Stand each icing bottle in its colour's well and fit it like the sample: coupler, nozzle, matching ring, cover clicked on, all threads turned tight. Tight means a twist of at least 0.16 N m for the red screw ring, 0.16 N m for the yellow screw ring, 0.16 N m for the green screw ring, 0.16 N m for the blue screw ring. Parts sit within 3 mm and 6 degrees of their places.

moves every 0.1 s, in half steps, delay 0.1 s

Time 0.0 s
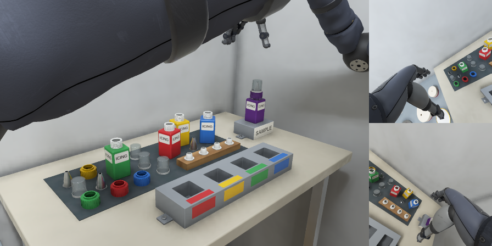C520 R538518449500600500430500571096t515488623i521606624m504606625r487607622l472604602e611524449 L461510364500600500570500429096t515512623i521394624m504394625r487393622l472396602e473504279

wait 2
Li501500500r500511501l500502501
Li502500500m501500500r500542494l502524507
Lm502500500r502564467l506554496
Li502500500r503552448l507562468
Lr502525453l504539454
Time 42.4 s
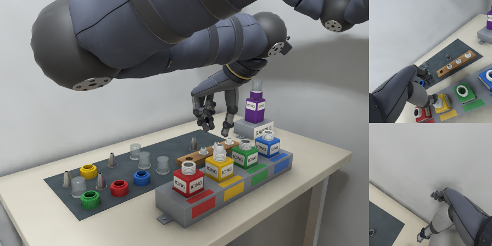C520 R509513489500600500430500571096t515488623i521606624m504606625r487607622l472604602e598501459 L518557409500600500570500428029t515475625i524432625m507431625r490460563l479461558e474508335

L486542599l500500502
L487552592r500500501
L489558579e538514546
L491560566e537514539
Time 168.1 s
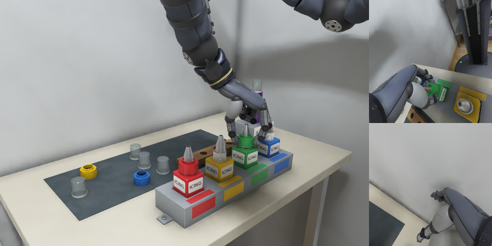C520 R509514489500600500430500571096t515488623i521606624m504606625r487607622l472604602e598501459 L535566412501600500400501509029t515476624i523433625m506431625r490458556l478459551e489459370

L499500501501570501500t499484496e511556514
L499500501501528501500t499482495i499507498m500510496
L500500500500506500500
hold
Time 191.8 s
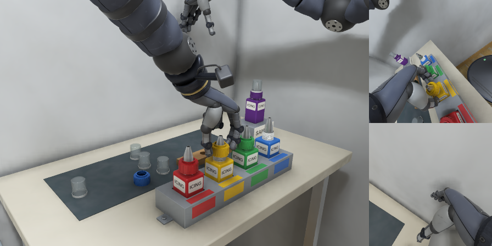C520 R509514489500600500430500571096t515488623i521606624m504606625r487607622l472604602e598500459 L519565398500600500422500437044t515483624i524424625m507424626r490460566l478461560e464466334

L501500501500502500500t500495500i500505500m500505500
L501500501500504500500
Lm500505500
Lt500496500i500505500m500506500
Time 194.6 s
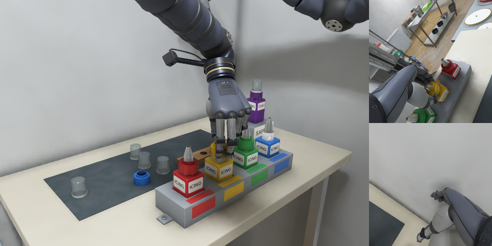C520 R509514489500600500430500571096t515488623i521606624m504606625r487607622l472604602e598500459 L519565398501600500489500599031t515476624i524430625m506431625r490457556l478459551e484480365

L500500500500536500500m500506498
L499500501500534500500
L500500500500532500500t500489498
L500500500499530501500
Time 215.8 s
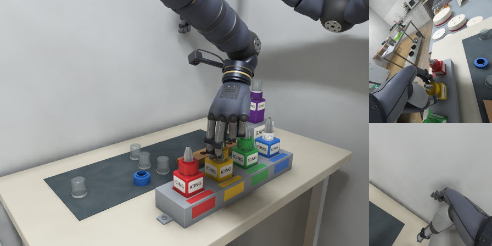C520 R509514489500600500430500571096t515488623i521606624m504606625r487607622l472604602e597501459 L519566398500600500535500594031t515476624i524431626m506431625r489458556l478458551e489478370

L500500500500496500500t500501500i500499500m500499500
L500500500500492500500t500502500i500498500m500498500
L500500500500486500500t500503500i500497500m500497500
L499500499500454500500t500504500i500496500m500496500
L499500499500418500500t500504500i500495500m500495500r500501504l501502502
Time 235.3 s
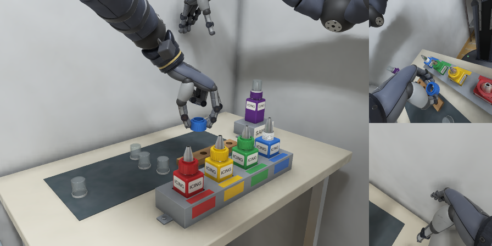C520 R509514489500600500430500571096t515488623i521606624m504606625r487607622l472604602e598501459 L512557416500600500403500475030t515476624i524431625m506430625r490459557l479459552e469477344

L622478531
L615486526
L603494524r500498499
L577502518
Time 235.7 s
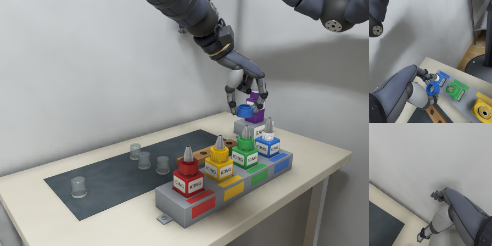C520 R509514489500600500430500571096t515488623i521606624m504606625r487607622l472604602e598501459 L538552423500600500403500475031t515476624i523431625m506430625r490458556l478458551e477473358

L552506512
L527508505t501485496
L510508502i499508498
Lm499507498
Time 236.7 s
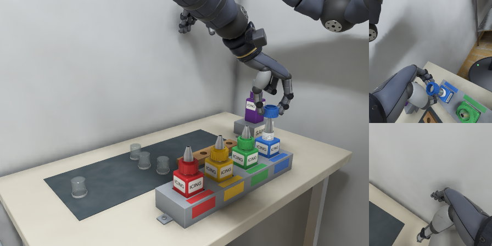C520 R509514489500600500430500571096t515488623i521606624m504606625r487607622l472604602e598501459 L551553426501600500403501475030t515476624i523431625m505431625r490457556l478458551e483473365

L501522499
L500530500
L500534500
L500532500
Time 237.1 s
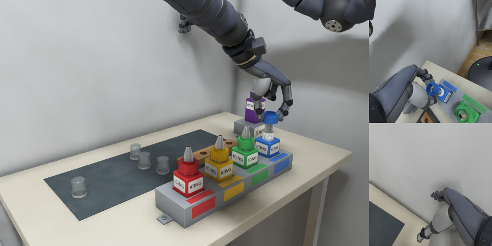C520 R509514489500600500430500571096t515488623i521606624m504606625r487607622l472604602e598501459 L551558426501600500403501475030t515476624i523431625m505431625r490457556l478458551e484476366

L499526499
L500520497
L500514500
hold
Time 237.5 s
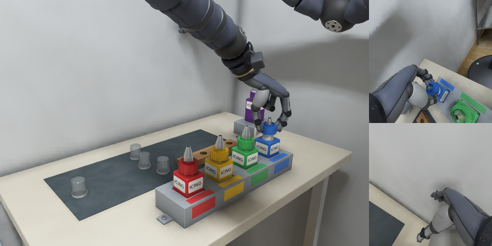C520 R509514489500600500430500571096t515488623i521606624m504606625r487607622l472604602e598501459 L551564426501600500403501475030t515476624i523431625m505430625r490457556l478458551e485480366

hold
L500502500
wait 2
Le507474510
Le516456523
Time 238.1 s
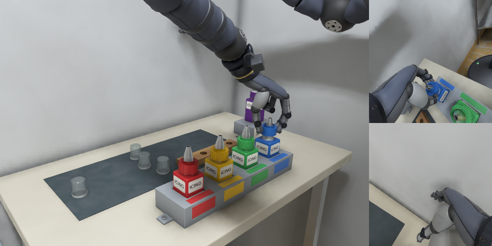C520 R509514489500600500430500571096t515488623i521606624m504606625r487607622l472604602e598501459 L551565426501600500403501475030t515476624i524431625m505431625r490457556l478458551e485481366

Le522452526
Le522454523
Re500496497 Le525458521
Lt500485497m501506498e525462518
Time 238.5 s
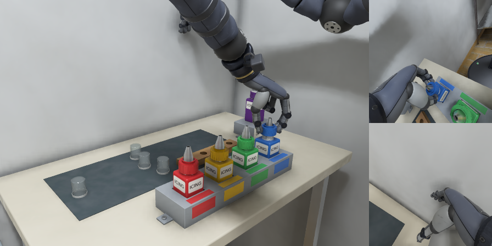C520 R509513489500600500430500571096t515488623i521606624m504606625r487607622l472604602e597501459 L551565426501600500403501475030t515476624i523431625m505431625r490457556l478458551e489471371

Re501498501 Le525468518
Le526468516
Le526472516
Le524476513
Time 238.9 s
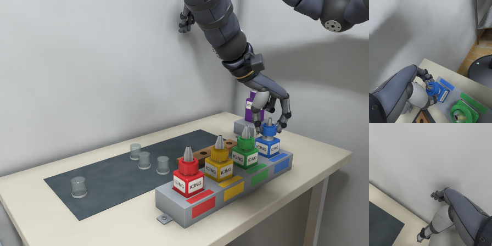C520 R509513489500600500430500571096t515488623i521606624m504606625r487607622l472604602e597501459 L551565426501600500403501475030t515476624i524431625m506431625r490457556l478458551e495463375

Le528476515
Le531476515
Le529480514
hold
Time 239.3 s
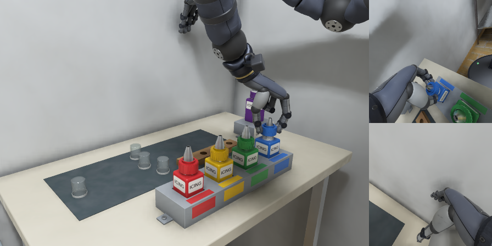C520 R509514489500600500430500571096t515488623i521606624m504606625r487607622l472604602e598501459 L551565426501600500403501475030t515476624i524431625m506430625r490457556l478458551e501457378

hold
hold
L499502499500498500500t500491498i500504499m500504499
L500502500500496500500t500499500i500501500m500501500
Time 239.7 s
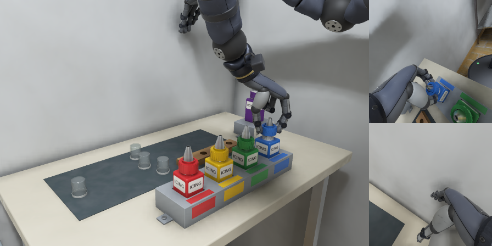C520 R509513489500600500430500571096t515488623i521606624m504606625r487607622l472604602e598501459 L551565426500600500403500475030t515476624i524431625m506430625r490457556l478458551e503456379

L500502500500494500500t500501500i500499500m500499500
L500500500500486500500t500503500i499498500m500498500
L500500500500454500500t500503500i500496500m500496500
L501500499499422499500t500505500i500495500m500495500r500501501l500501501
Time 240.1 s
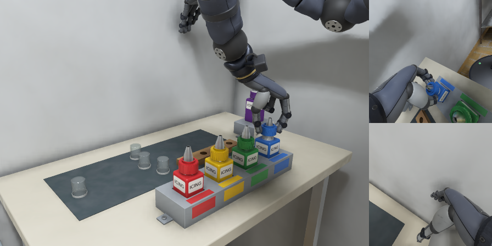C520 R509513489500600500430500571096t515488623i521606624m504606625r487607622l472604602e598501459 L551565426500600500405500469034t514478624i524430625m506429625r490457556l478458551e502456378

L501498499500408497500i500495500r500501502l501503503
L501498499501406499500r500502506l500502505e442544467
L501500499501406501500r500501504e433584461
L497502497497408503500r500501507l500500503
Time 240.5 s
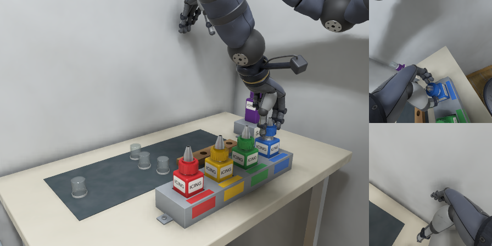C520 R509513489500600500430500571096t515488623i521606624m504606625r487607622l472604602e598501459 L552564426501600501442501418044t514482624i524424625m506424625r490458558l479461553e493459373

L499500501499408501500r500501505e482598484
L501500504501404501500l501500502e503624489
L501498504501400501500e527620499
L500498503501400501500r500500501l500500502e551624502
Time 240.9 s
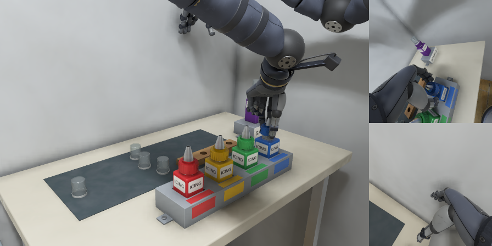C520 R509514489500600500430500571096t515488623i521606624m504606625r487607622l472604602e598501459 L551565426501600499509499400044t514483624i524424625m506424625r490460565l479461557e487482368

L503498503503400503500l500500502e570644492
L501498504503400503500e591650483
L500500500500430503500e577604485
L500502500499470501500
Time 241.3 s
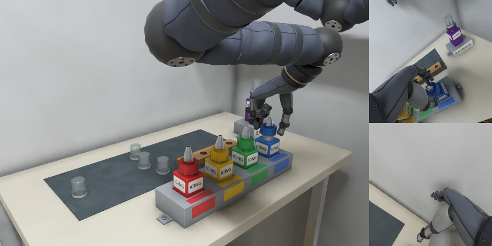C520 R509514489500600500430500571096t515488623i521606624m504606625r487607622l472604602e598501459 L551564426501600500575500433044t514483624i524424625m506424625r490460566l479461559e501511366

hold
L499500501
L500500500501500501500t501498500i500501500m500501500
Lt501495500i500505500m500504500
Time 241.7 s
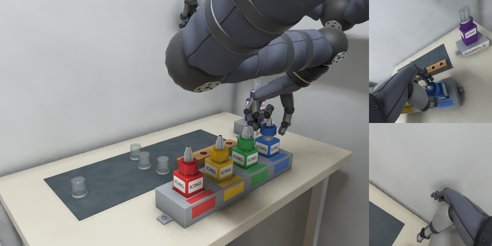C520 R509514489500600500430500571096t515488623i521606624m504606625r487607622l472604602e598501459 L551564426500600500583499444044t514483624i524424625m506424625r490460566l479461559e506516366

L501500501500504500500e502510493
Lt500496500i500504500m500504500e502510490
Lt500496500i500504500m500504500
L499500499500502500500i500505500m500504500
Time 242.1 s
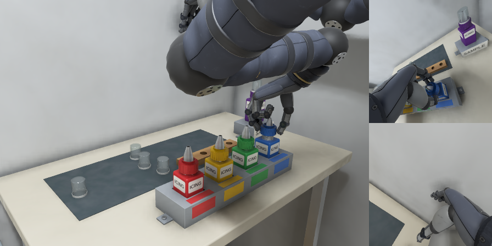C520 R509513489500600500430500571096t515488623i521606624m504606625r487607622l472604602e598501459 L551564426500600500582500443036t515478624i524428625m506428625r490460566l479461559e506517365

L501502499500508500500t500499500m500501500e496508493
L501502499500538500500t500495499i500501499m500501499e475512474
L499502499500578500500t501488498i499504499m500504499r500500497l500500498
L499500499501602499500t501481495i499507498m500508497l501500497
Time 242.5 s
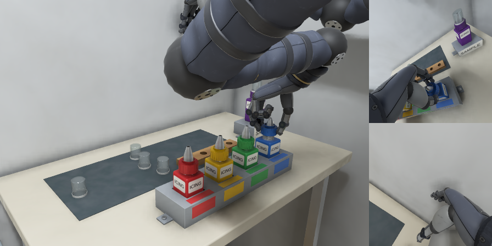C520 R509514489500600500430500571096t515488623i521606624m504606625r487607622l472604602e598501459 L551565426500600500574500433033t515477624i524431625m506429625r490460566l479461559e504518362

L499500499501608499500m500508498
L499500499500610500500t500482495i499509498m500509497r500500497l501499497
L499500499500610500500e433428478
L500500500500602497500r500500497l500500498
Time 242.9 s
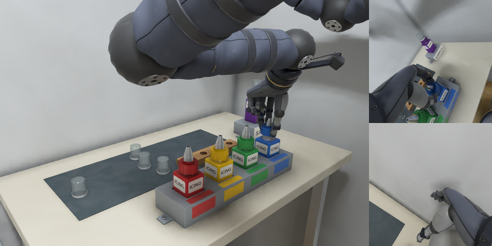C520 R509513489500600500430500571096t515488623i521606624m504606625r487607622l472604602e598501459 L551565426499600500505500400030t516475624i524430625m506430625r490460563l479461556e487509354

L499500499500592497500r500500497l500500498
L499500499500580497500
L499500501499564499500r500499497l500499498
L499500501500554500500
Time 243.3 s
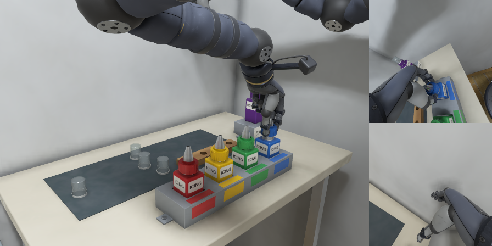C520 R509514489500600500430500571096t515488623i521606624m504606625r487607622l472604602e598501459 L551565425500600500439500421030t516475624i524431625m506430625r491460559l479460553e479492356

L499500501500548500500
L499500501500552500500m500509498r499499499l500499499e511522506
L499500501500562500500e518552502
L500500500500560497500
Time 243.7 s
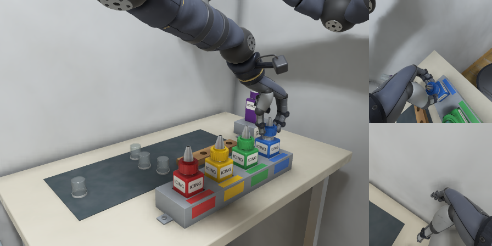C520 R509513489500600500430500571096t515488623i521606624m504606625r487607622l472604602e598501459 L551565426500600500414500450030t516475624i524431625m506430625r490459557l479459552e481489359

L500500500500534497500r500499499
hold
L500498500501502501500
hold
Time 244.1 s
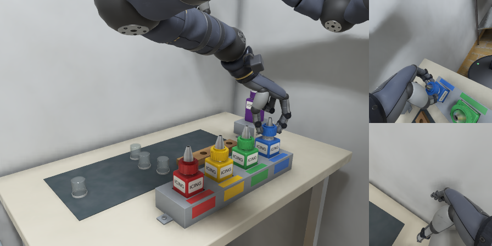C520 R509514489500600500430500571096t515488623i521606624m504606625r487607622l472604602e598501459 L551565426501600500403501475030t516475624i524431625m506430625r490458556l478458551e484495360

L500500500t499490498i499506499m500506498
L500500500500496500500t500498500i500501500m500501500
L500500500499494501500t500501500i500499500m500499500
L500500500499494501500t500502500i500497500m500497500
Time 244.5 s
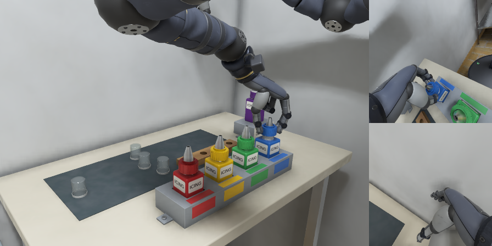C520 R509514489500600500430500571096t515488623i521606624m504606625r487607622l472604602e598501459 L551565426501600500403501474031t516476624i524431625m506430625r490458556l478458551e484495360

L500500500500484500500t500503500i500496500m500496500
L499500499500462500500t500505500i500495500m500495500r500501501l500501501
L499500499500448500500m500497500r500501504l500501504
L501500499500444500500t499503500l500501503
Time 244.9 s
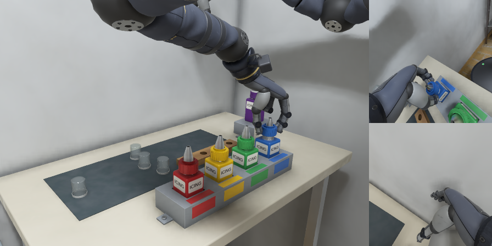C520 R509514489500600500430500571096t515488623i521606624m504606625r487607622l472604602e598501459 L551565426500600500408500460039t516479624i524426625m506425625r490458556l478459551e482493359

L503500497500442500500r500501507l501502504
L503500497500440500500t499501500l501502503e492528477
L503500500500434500500r500501505l501501503e501580460
L500500500500418500500r500500502e518606458
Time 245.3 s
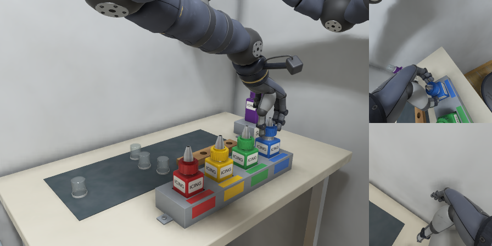C520 R509513489500600500430500571096t515488623i521606624m504606625r487607622l472604602e598501459 L551565425500600500433500425043t515482624i524424625m506424625r490460563l479461556e479492356

L499498501501404501500l500500502
L498498504501396501500r500500501
L501500504501392501500e569572515
L503500503500392503500
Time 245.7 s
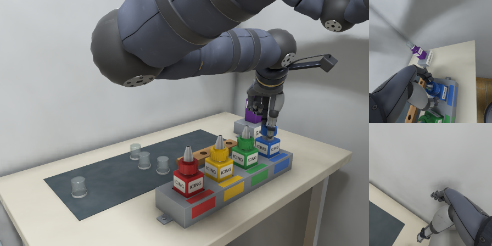C520 R509513489500600500430500571096t515488623i521606624m504606625r487607622l472604602e598501459 L551565426501600500495500400044t515482624i524424625m506424625r490460566l479461559e486512351

L501500501500392503500e586544542
L500500500499392501500
L500500500499410501500e584526537
L503500497499452501500
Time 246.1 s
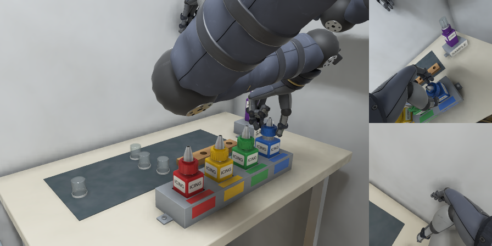C520 R509514489500600500430500571096t515488623i521606624m504606625r487607622l472604602e598501459 L551565426501600501569500428044t515482624i524424625m506424625r490460566l479461559e504523358

hold
L499502499499498501500
hold
hold
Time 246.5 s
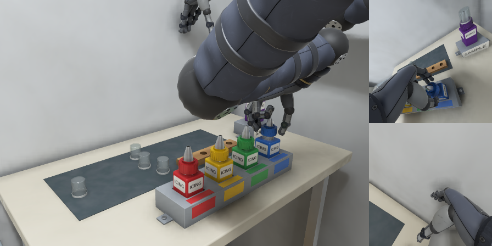C520 R509513489500600500430500571096t515488623i521606624m504606625r487607622l472604602e598501459 L551565426500600501583500444044t515482624i524424625m506424625r490460566l479461559e510525360

hold
hold
L501500499
hold
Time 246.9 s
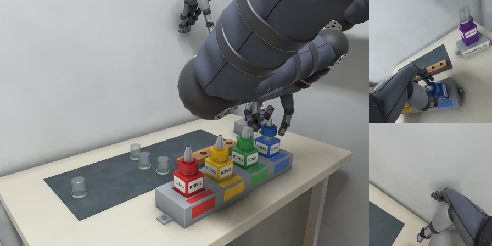C520 R509514489500600500430500571096t515488623i521606624m504606625r487607622l472604602e598501459 L551565426500600500583500444044t515482624i524424625m506424625r490460566l479461559e510525360

hold
hold
L501500501500502500500t500495500i500505500m500505500
L500500500500504500500
Lt500495500i500505500m500505500
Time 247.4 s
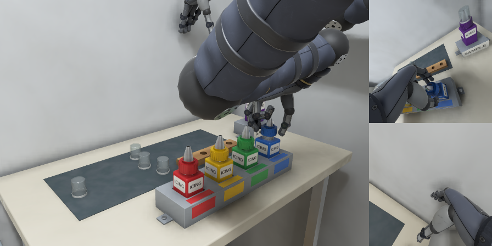C520 R509514489500600500430500571096t515488623i521606624m504606625r487607622l472604602e598501459 L551565426500600500583500444042t515482624i524425625m506425625r490460566l479461559e510525360

Lt500496500i500505500m500505500
L500500500500504500500t500496500i500505500m500505500
L500500500500514500500t500499500i499501500m500501500
L500500500500548500500t501492498i499503499m500503498r500500499
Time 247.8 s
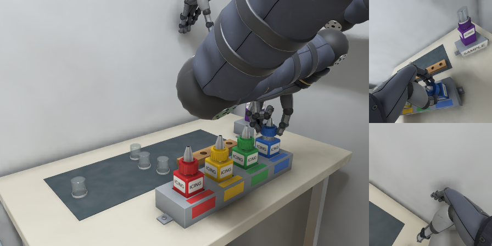C520 R509514489500600500430500571096t515488623i521606624m504606625r487607622l472604602e598501459 L551565426500600500581500442033t515478625i524430626m506430626r490460566l479461559e510525360

L501500499500582500500t501485496i499506498m500506497r500500497l501499498e422466475
L499500499500598500500t501481495i499509498m500508497
L499500499499602499500i499509498r500500497l501499497
L500500500500602497500i499510498m500509498r500500497e422440472
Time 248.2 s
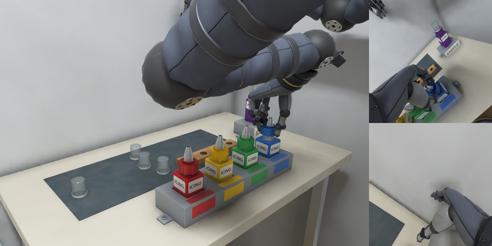C520 R509513489500600500430500571096t515488623i521606624m504606625r487607622l472604602e598501459 L551565426499600500541500409030t516476624i524430625m506431625r490460564l479461558e496518355

L500500500500602497500r500500497l500500498
L501500499499600499500t500482496r500500497l500500498
L501500499499594499500
L500500500500582497500t500482495r500500497l500499498e481420526
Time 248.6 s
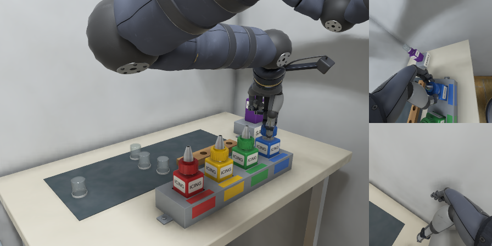C520 R509514489500600500430500571096t515488623i521606624m504606625r487607622l472604602e598501459 L551565426499600500467499406030t516476624i524431625m506431625r490460561l479460555e482504352

L500500500500572497500
L500500500501564499500
L500500500500560500500r500499498l500499498
L499500499500564500500
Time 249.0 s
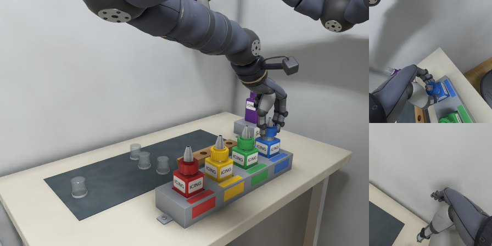C520 R509514489500600500430500571096t515488623i521606624m504606625r487607622l472604602e598501459 L551565426500600500422500438030t516476624i524431625m506431625r490460558l479459553e480491358

L500500500500566500500
L500500500499542499500r499499499
L500500500500516500500
hold
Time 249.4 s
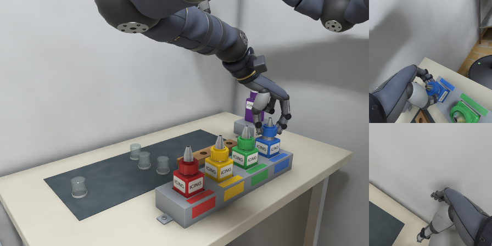C520 R509514489500600500430500571096t515488623i521606624m504606625r487607622l472604602e598501459 L551565426500600500403500474030t516476624i524431625m506431625r490459557l478459551e484495360

L501498499500500500500t499482496r500498499
Lt499487497i499507499m500506498r500499500
L500500500500498500500t500495499i500502499m500502499
L500500500500496500500t501501500i500499500m500499500r500501500
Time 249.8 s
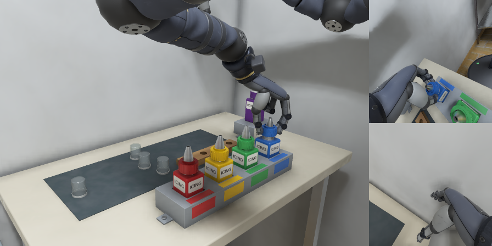C520 R509514489500600500430500571096t515488623i521606624m504606625r487607622l472604602e598501459 L551565426500600500403500475030t515476624i524431625m506431625r490457556l478458551e484495361

L500500500500494500500t500502500i500498500m500498500r500501500
L500500500500488500500t500503500i500497500m500497500
L500500500500470500500t500503500i500496500m500496500
L499500499501450501500t500505500i499494500m500495500r500501504l500500503
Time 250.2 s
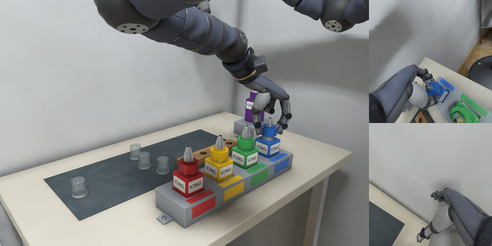C520 R509513489500600500430500571096t515488623i521606624m504606625r487607622l472604602e598501459 L551565426500600500405500470035t515479624i525429626m506429625r490458556l478458551e483495360

L499498499501442501500t500503500i499496500m500496500l500501503
L501498499500442500500r500501507l501502506
L506500497499442499500e492518483
L504500499499438499500r500500504l500500503e498566466
